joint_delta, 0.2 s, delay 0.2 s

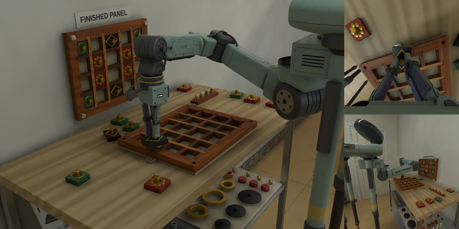R joints 25 103 -74 116 -71 97 24, 561 245 93, 0 2 -100, 94 -34 0, 12. Torso joints 619. Base. Camera -95 995 548, 57 -73 -38, -79 -61 -3

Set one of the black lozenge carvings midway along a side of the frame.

R647496505505503506263488 T499 B500500500
